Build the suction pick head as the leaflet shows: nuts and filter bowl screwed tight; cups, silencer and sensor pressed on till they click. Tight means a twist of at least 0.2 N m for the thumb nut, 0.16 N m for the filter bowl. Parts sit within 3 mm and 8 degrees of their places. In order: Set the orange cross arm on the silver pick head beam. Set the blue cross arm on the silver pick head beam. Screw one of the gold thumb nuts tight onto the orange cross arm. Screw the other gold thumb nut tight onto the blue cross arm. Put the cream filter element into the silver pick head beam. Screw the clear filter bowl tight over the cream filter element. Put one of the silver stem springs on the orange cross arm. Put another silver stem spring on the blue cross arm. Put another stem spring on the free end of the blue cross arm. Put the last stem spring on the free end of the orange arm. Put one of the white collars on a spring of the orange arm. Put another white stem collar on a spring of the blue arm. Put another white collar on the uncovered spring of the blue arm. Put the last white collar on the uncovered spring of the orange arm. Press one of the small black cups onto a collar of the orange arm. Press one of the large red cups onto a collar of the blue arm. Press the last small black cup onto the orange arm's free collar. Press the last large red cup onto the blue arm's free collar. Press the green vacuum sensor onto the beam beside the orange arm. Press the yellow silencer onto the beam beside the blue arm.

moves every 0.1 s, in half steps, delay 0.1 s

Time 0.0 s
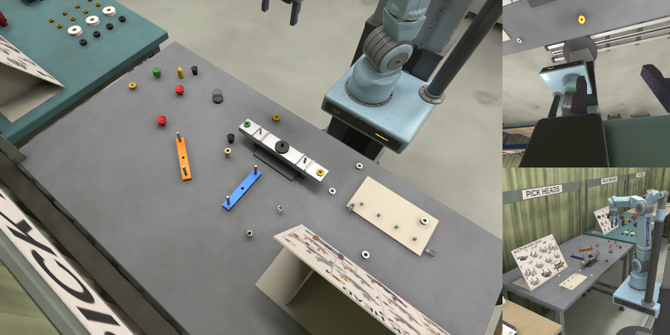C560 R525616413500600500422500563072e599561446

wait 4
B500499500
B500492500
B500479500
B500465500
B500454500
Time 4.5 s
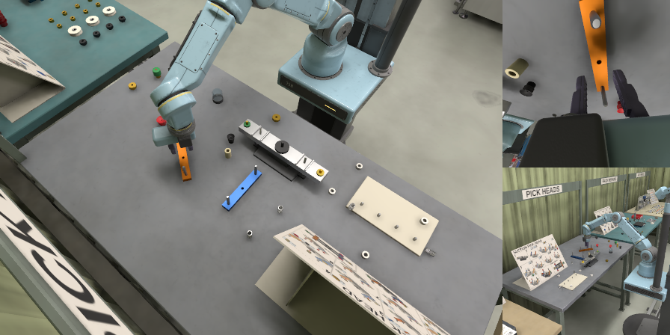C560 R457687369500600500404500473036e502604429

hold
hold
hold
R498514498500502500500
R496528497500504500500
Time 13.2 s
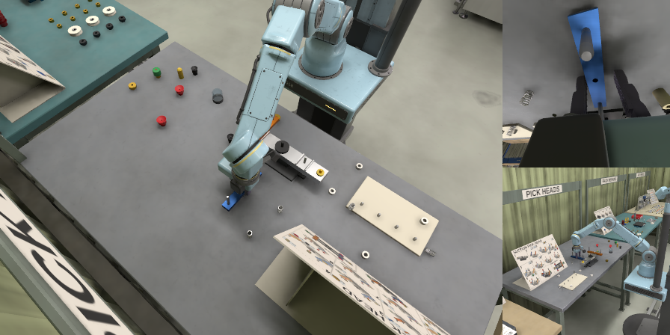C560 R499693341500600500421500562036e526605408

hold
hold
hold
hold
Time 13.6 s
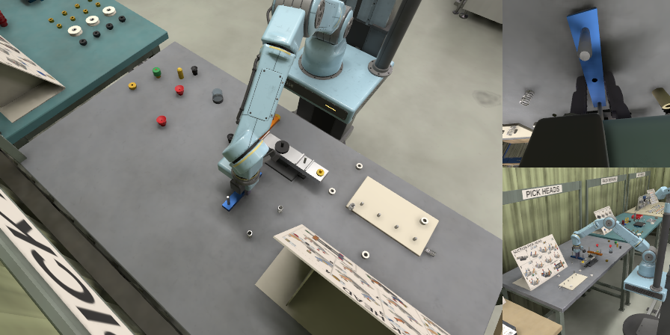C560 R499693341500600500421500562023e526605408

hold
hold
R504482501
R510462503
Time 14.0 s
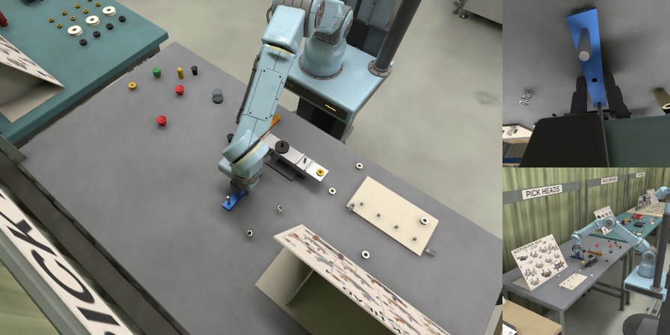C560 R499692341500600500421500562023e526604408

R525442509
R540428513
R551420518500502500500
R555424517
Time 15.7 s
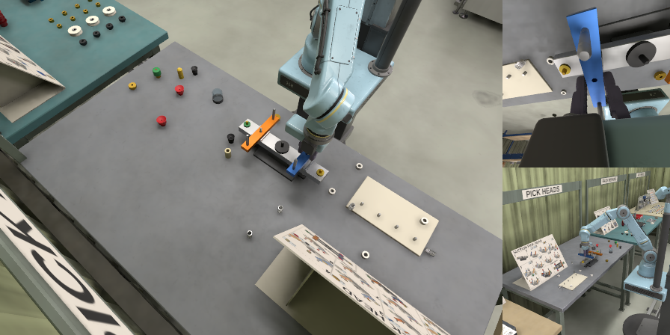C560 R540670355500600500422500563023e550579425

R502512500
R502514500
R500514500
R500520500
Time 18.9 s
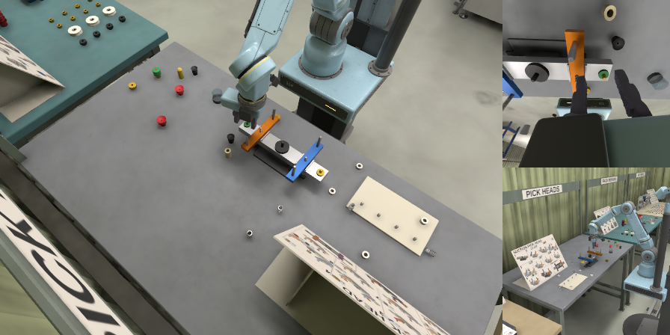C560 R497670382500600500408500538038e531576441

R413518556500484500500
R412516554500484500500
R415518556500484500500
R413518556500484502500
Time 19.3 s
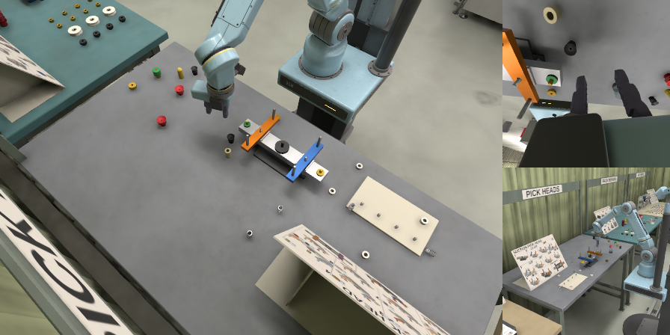C560 R478674394501600500404501526038e521579445

R411518556500484502500
R412518554500484500500
R412518554500484500500
R413518556500484500500
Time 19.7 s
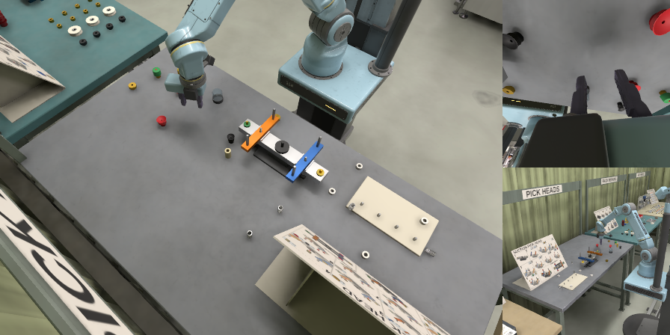C560 R458678406500600500401500514038e509585450

R415518556500484500500
R413518556500484500500
R413518556500484500500
R412518554500484500500
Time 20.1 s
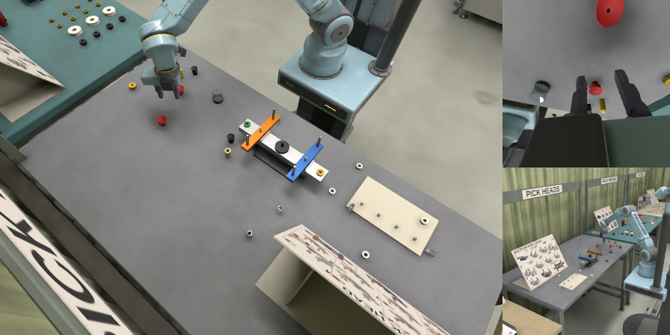C560 R439682418500600500400500502038e497593456

R410518554498484502500
R412518554498484502500
R413518556500484500500
R418518551500486500500
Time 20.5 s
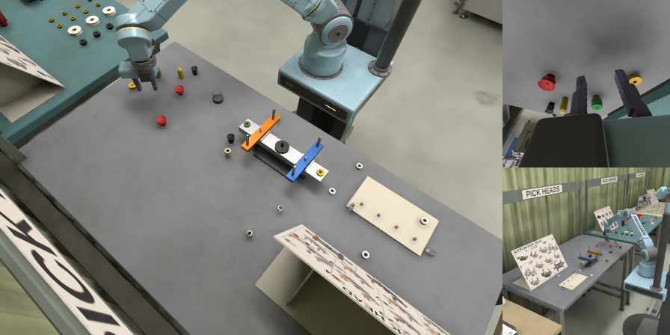C560 R419686430500600500401500489038e485604462

R437514541500488500500
R457508528500492500500
R478504513
R493502505
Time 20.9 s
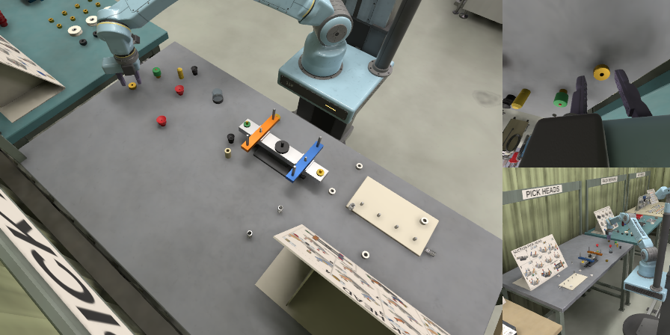C560 R407688438500600500402500481038e479613464

hold
hold
R500514500
R500526500
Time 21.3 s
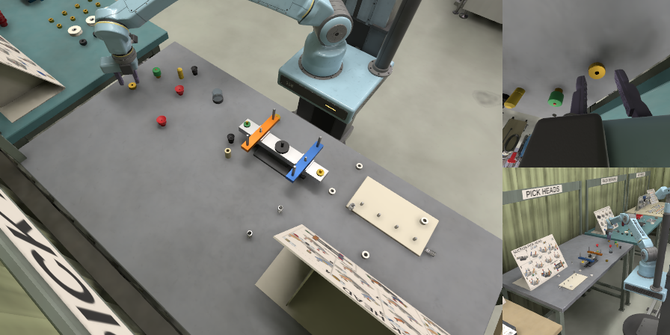C560 R406688438500600500402500481038e479614464

R496526501
R494518499
hold
R500504498
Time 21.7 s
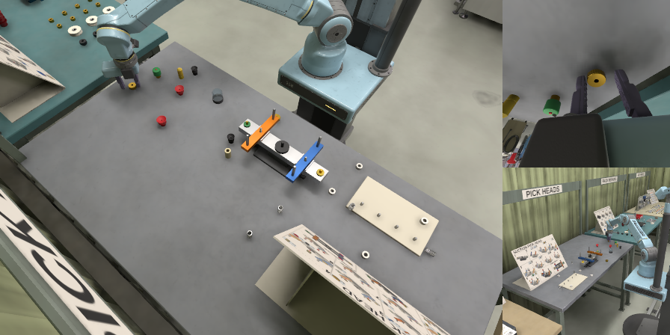C560 R405693438500600500402500482038e478616464

hold
R500500500500498500462
hold
hold
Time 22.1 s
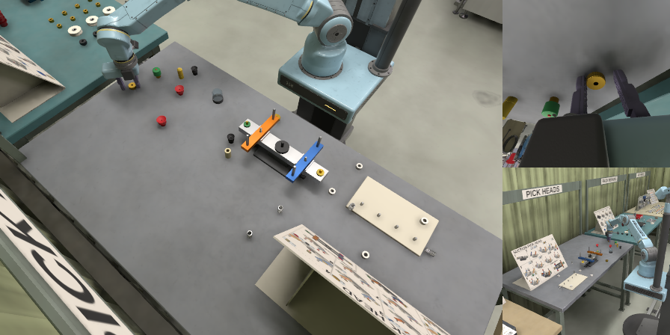C560 R405693438500600500402500481027e478616464

hold
hold
hold
hold
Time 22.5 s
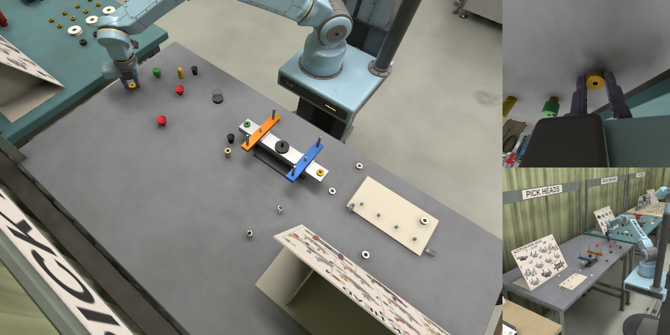C560 R405694438500600500402500481024e478616464

hold
R508482497500496500500
R519464491500490500500
R544460478500474500500
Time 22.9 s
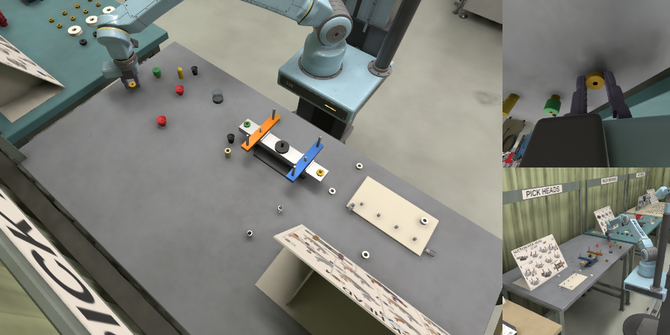C560 R407690437500600500403500477024e479613464

R568470465500456500500
R583476459500446500500e543436508
R587478456500444500500
R589482456500444498500
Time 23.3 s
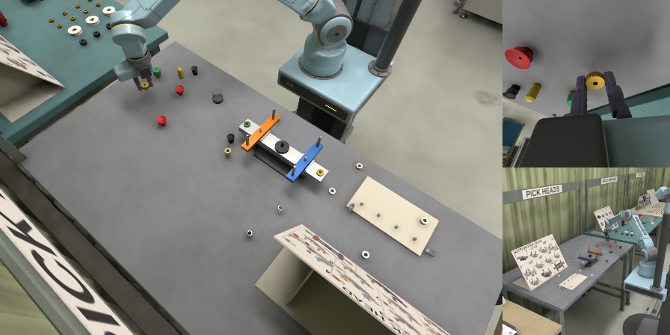C560 R424684429500600500418500443024e488599465

R588482452500444498500
R587480452500442500500
R587480452498442500500
R585480455500444498500
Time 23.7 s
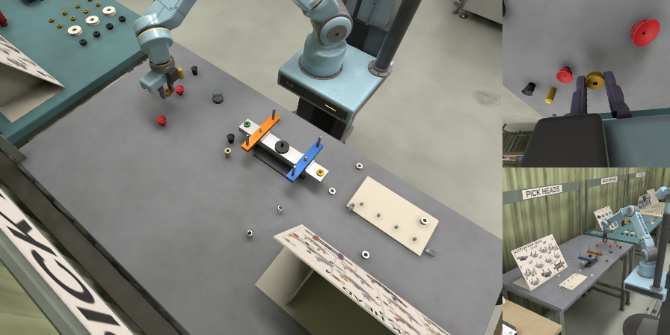C560 R444680418499600500450500413024e498590464

R585482455500444498500
R586482450500444498500
R584480451500444500500
R586480448500444500500
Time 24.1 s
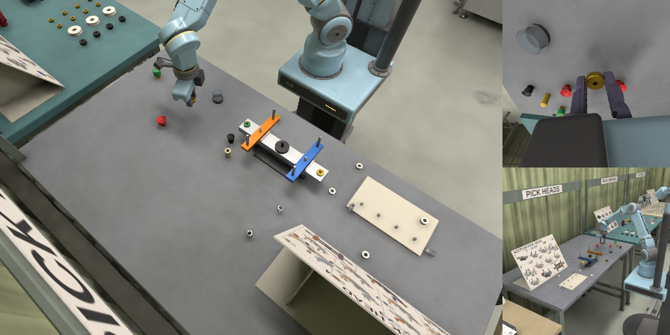C560 R463676408500600500491500400024e505583463

R584482451500446498500
R586482448500444498500
R584480449500444500500
R586480448500442500500
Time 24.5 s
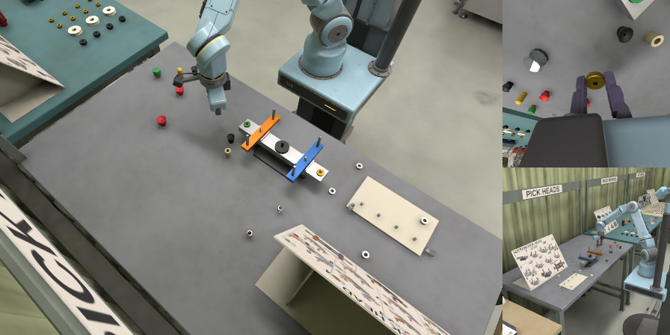C560 R481672397500600500533500406024e512580460

R588482446500442498500
R584486449500446498500
R580490451500448498500
R565502459500458500500
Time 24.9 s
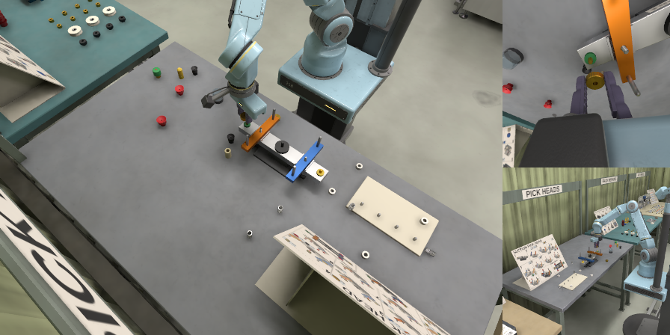C560 R500669386500600500570500428024e516578455

R541512472500474500500
R521510487498486498500
hold
R500500500500500500500
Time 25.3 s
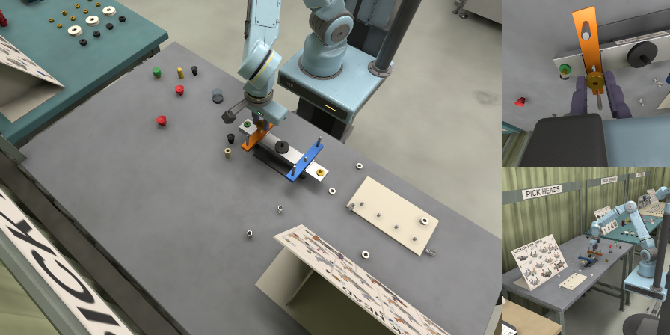C560 R506671382500600500578500438024e516579452

hold
hold
R500504502
R500510502
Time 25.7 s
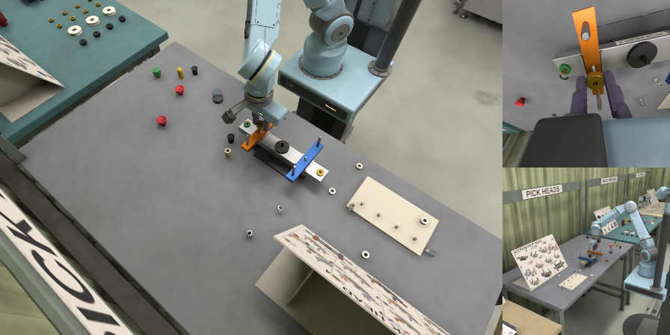C560 R506671382500600500578500438024e516580452

R500514500
R500514500
R500514500
R500512500
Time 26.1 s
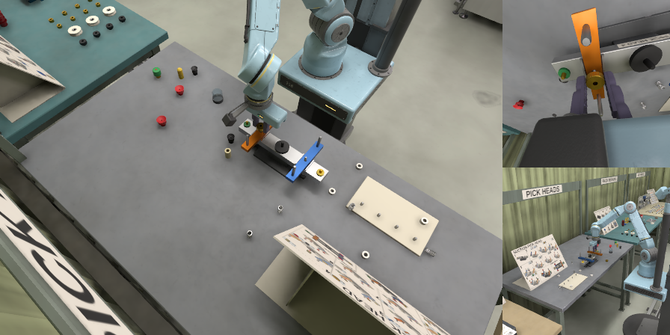C560 R506674382500600500578500438024e515581451

R500506500
hold
hold
R500500500500520500500
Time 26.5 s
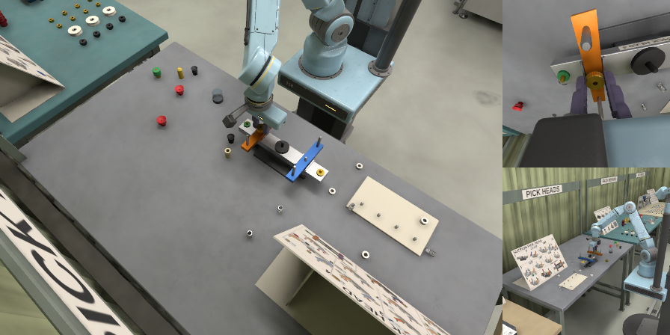C560 R506675382500600500578500438024e514581451

R502500502500544500500
R504500503500568500500
R506500503500588500500
R508500501500600502500
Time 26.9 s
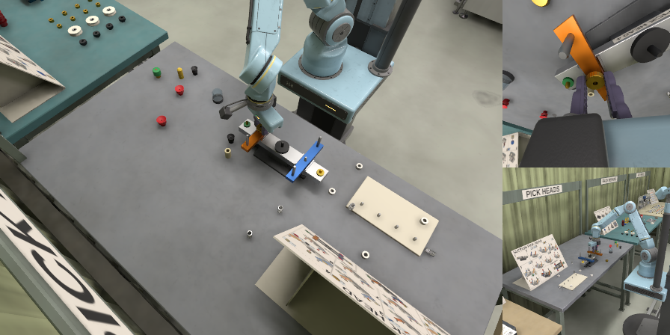C560 R507675383500600500540500409024e519579449

R510500501500604502500
R510500497500606500500
R509500495502606500500
R509500493502608502500
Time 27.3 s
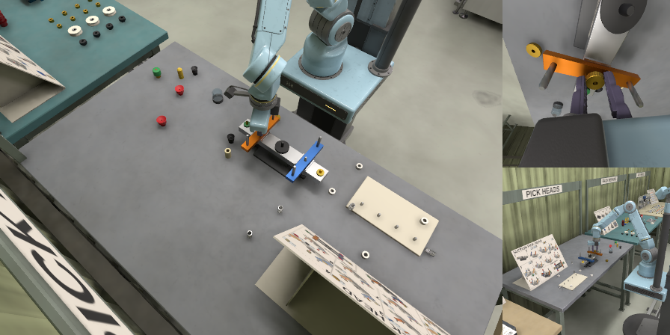C560 R510675383500600500463500407024e526576446

R507500491502606502500
R505500489500608502500
R505500489500608502500
R500500488500608500500
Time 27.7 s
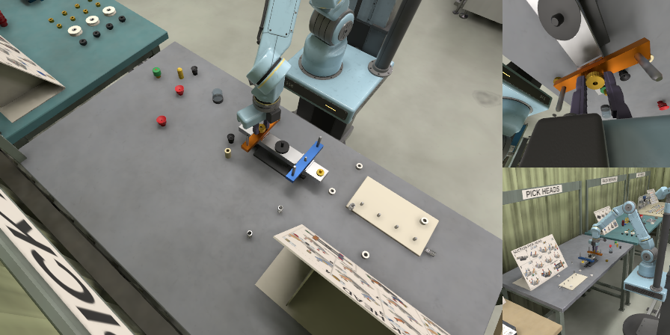C560 R511675381500600500407500463024e532575442

R498500488500606500500
R496500488502606502500e516502482
R494500489502606502500
R492500489500606502500
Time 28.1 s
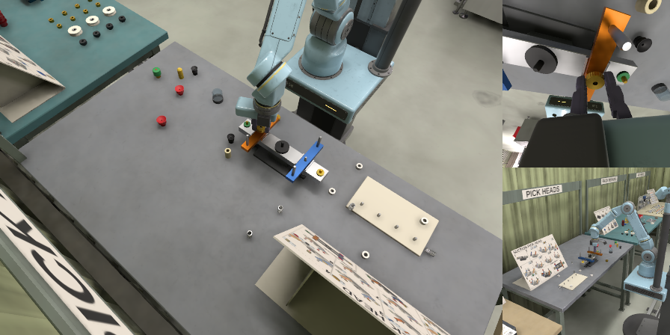C560 R511675379500600500409500541024e536575439

R491500489500606502500
R489500491500606502500
R487500494500604502500
R487500496502606502500
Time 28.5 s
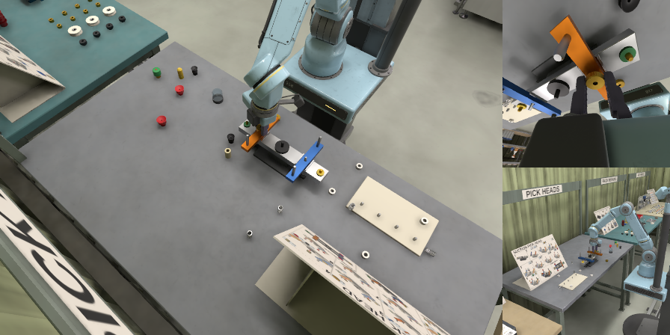C560 R509675378500600500466501594024e541576435

R486500498502606502500
R486500500500604502500
R486500502500606502500
R489500506500606502500
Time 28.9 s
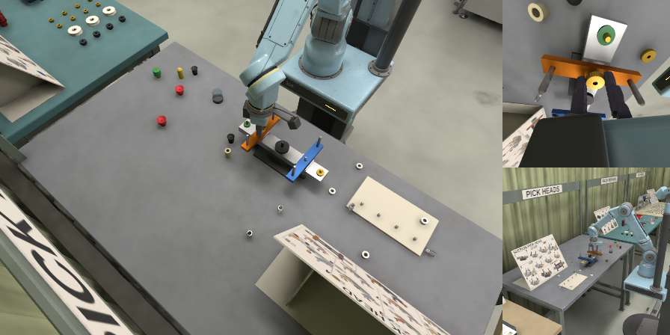C560 R507675378500600500543500590024e545577431

R489500508500608502500
R491500509500608502500
R493500509500606502500
R495500511500606502500
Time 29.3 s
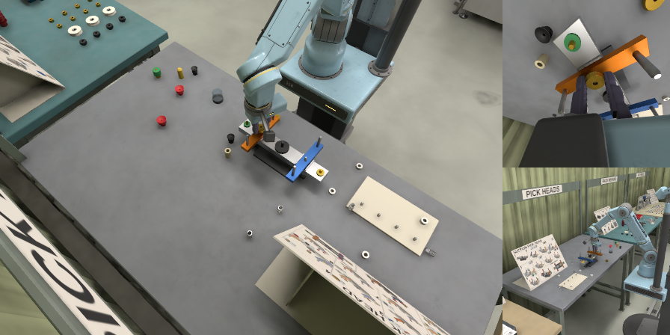C560 R506675380500600500595500531024e550577428

R497500510500608502500
R499500510500606502500
R501500510500604502500e529504488
R503498508500600502500e529506488
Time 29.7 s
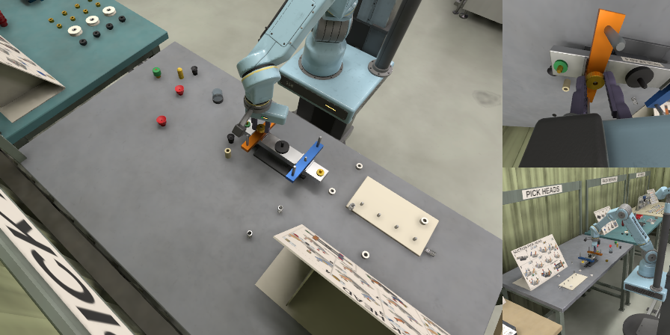C560 R506675382501600500588499453024e557578425

R505498507500596502500
R504498503500578502500e541514474
R502498502500554502500e544518470
R500498500500528502500
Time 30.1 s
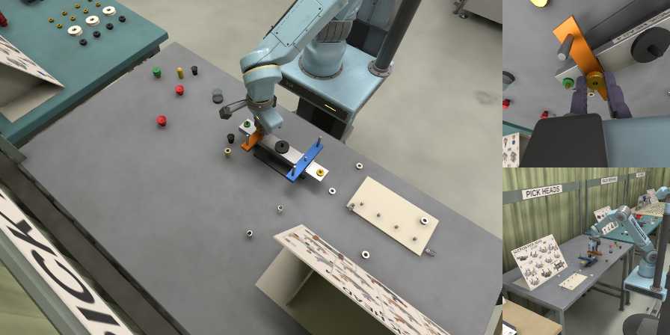C560 R507676383501600500548499412024e565581420

R498498500500510502500
hold
hold
R498498498500498502511
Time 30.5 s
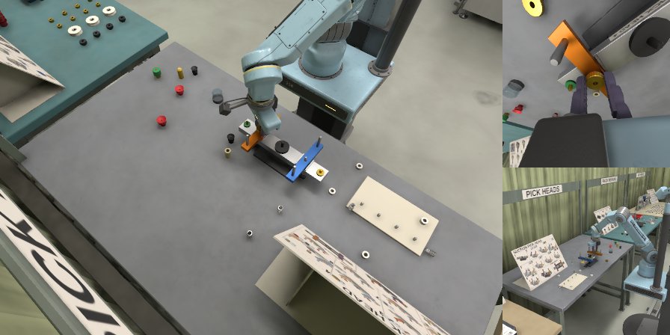C560 R507676383501600500544499410024e566582420

hold
hold
R500500500
R498500500500490500500e503504496
